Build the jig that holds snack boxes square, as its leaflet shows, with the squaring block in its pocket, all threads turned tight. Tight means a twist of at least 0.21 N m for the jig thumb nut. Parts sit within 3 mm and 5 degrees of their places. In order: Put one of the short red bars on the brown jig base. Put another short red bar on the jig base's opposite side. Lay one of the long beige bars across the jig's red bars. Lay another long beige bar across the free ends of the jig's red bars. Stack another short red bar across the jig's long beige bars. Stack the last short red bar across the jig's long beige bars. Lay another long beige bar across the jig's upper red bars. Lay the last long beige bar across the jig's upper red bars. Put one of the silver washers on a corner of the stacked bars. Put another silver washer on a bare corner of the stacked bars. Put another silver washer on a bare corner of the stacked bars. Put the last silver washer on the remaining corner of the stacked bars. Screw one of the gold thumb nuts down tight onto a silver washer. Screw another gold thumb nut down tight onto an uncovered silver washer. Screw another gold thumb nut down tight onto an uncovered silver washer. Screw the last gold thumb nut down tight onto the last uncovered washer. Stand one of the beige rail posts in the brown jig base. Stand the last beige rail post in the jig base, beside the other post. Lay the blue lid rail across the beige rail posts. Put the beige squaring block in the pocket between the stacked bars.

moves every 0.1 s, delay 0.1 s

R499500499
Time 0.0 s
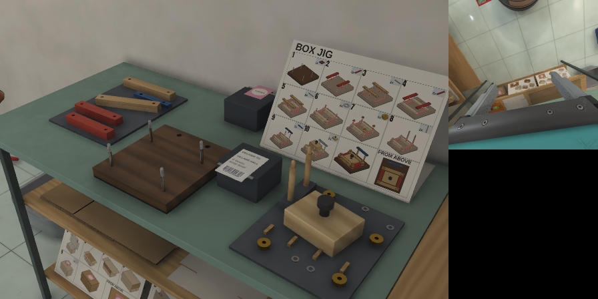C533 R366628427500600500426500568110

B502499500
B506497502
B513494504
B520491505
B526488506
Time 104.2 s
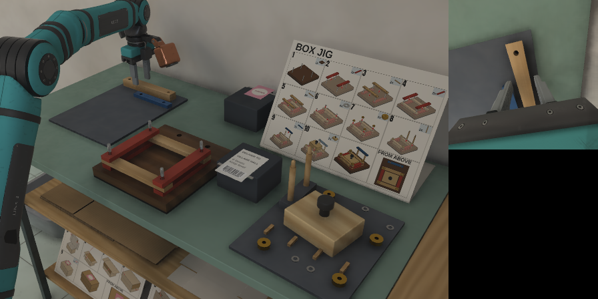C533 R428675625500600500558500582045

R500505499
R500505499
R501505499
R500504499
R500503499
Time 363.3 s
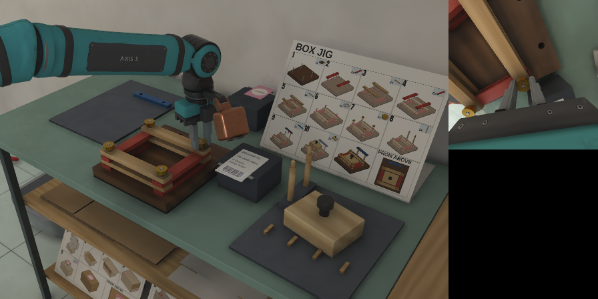C533 R483664506500600500591499542025

R499499499500569501500
R499499499500564501500
R499499499500554501500
R499499499500539500500
hold
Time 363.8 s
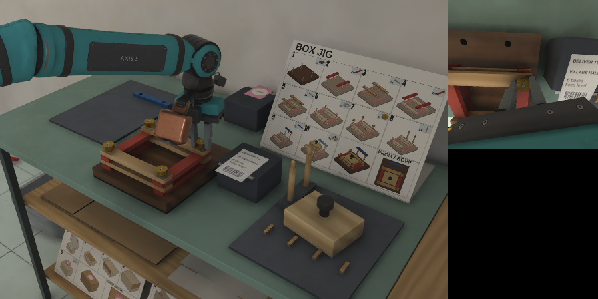C533 R484664506500600500587499451025

hold
R499499499500502500500
hold
hold
R499499499500500500510
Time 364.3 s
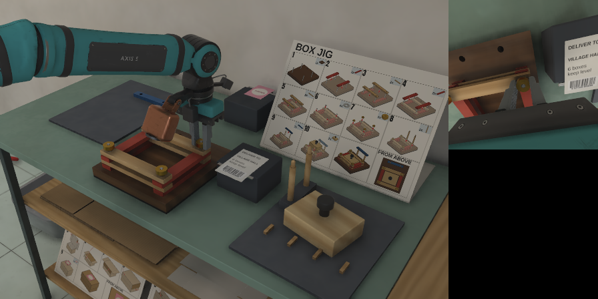C533 R484664506500600500580499440025

R499499499500499500509
R499498500500497500500
R499498500500486500500
R498498500500472500500
R498499499500456500500
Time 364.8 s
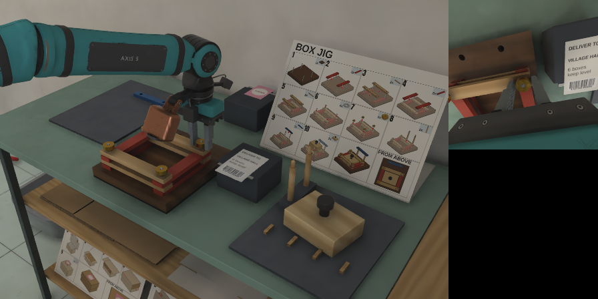C533 R484663506500600500585500448034

R499499499500446500500
R499499500500440500500
R499499500500438500500
R499499500500437500500
R499498499500437500500
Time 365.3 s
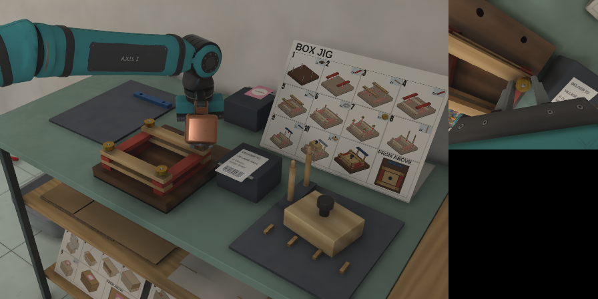C533 R483664506500600500596500529034

R499498499500437499500
R499498499500437499500
R499499500500437499500
R499499500500437500500
R499499500500437500500
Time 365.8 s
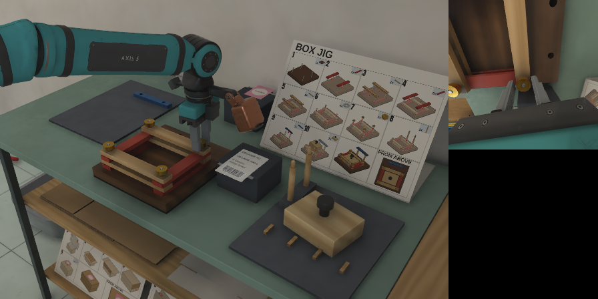C533 R484664506500600499531501595034

R499499499501437500500
R499499499501437500500
R499498499501437500500
R499498500500437500500
R499498500500437500500
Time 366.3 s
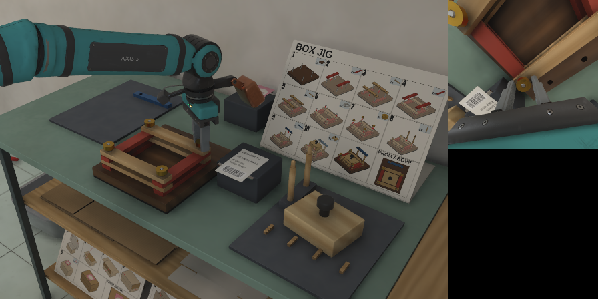C533 R484664506500600500440500580034

R499499500500437500500
R499499499500437500500
R499499499500437500500
R499499499500437501500
R499499499500437501500
